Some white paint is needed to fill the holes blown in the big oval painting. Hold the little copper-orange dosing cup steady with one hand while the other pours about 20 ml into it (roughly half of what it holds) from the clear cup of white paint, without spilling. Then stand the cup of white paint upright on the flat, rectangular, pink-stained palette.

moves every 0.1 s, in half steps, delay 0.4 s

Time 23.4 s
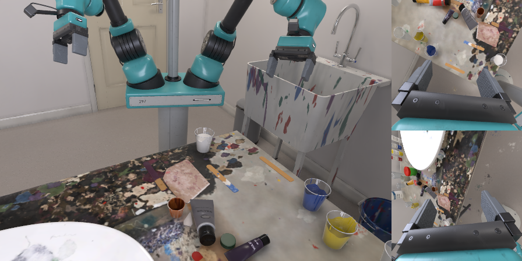C532 R411563441506580441423542549094 L567567434473581447426517565094

hold
R497502492502508496500 L493504497
R493506483505518489500 L484508494500498503500
R489516466508534480500 L469516487499494508500
R483524448513554469500 L451520483498492514500
R482536437518570460500 L432524477497488520500
R487542433521580456500 L418522474494482523500
R496550435523584457500 L411520477492476527500
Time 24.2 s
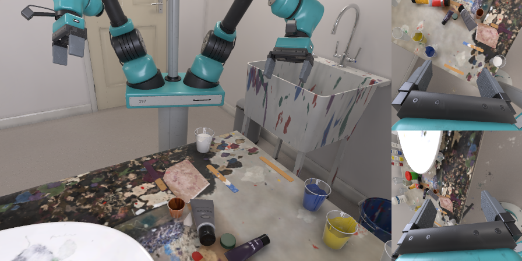C532 R410564438505581442431545557094 L564568433472580447425516564094

R503554442525584456496 L410508483490472531500
R511556446523580457500 L416500485482464530500
R517554454522572462500 L431492492472454522500
R523556457525572463500 L435492502466448521500
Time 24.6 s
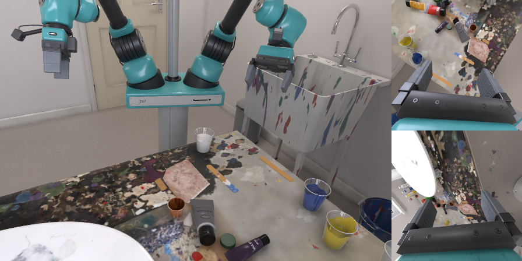C532 R407573424502588452487548587094 L549573428467573441416506554094

R534560459527576462500 L433498516475444527500
R543566457530580459496 L430514530484444533500
R553568458534580459500 L443538537491450526500
R562568459537580459500 L452556543497458517500
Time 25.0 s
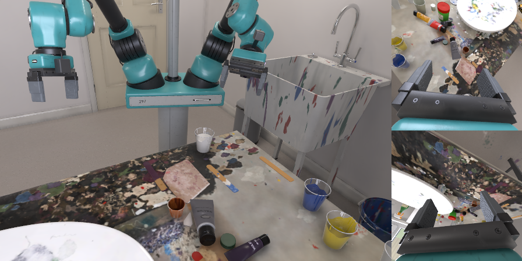C532 R410585413507594467552525582090 L532573425475555420404494526094

R568566462538576461500 L463568545502466510500
R574564463540574460496 L469574546505472504500
R580562464543572460500 L472578544507476500500
R581556465544568462500 L476578546508480497500
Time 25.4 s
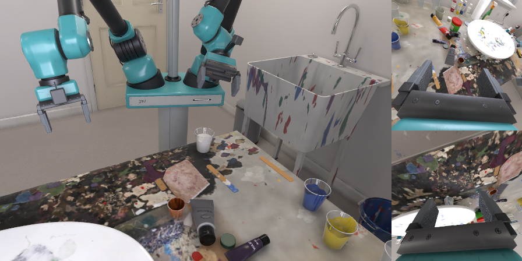C532 R420600403522596482592486537086 L518579432500543410404476489094

R586552466546562461500 L480578548510484493500
R589548467548560461500 L481578550510486490500
R589544467550558460500 L486576549509486489500
R591540466553554458496 L488578552509488489500
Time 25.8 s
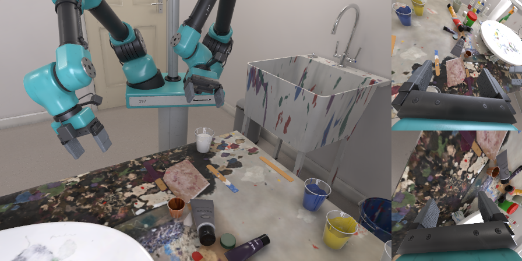C532 R437614395544590494586456475082 L511595443517547413409474468094

R592538464558552457500 L490578556511490488500
R591532466556546458500 L494570553510492486500
R587526468555542456500 L497564551510492486500
R575518471550534460500 L499552544508494487500
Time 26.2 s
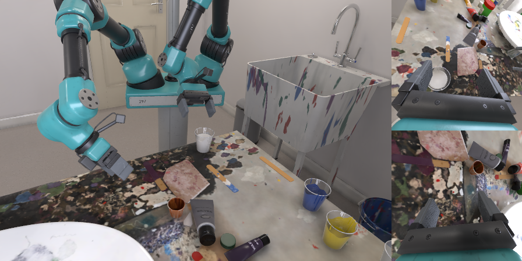C532 R457624388568574499548455425081 L507612454530551420412483456094

R554512479538524471500 L499536530506496491500
R532508487525514480500 L499524520504498495500
R514502495510506490500
hold
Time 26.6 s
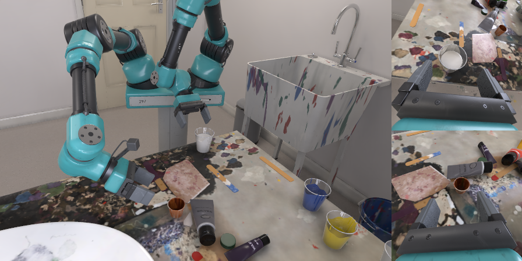C532 R476631381587549500508485402078 L506627465541553425414495450094

hold
hold
R504508499500500500490 L506506491500500500493
R514518500500500500488 L512514479500500500492
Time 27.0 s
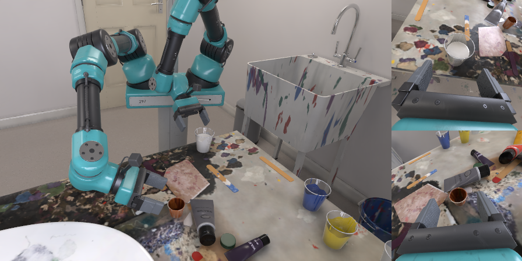C532 R483632378593538498498500400078 L506631469543553427414500449094

R526530499 L520522466
R532536500500500500496 L524528458500500500493
R533534499 L524530458
R529524499 L521524463500500500497
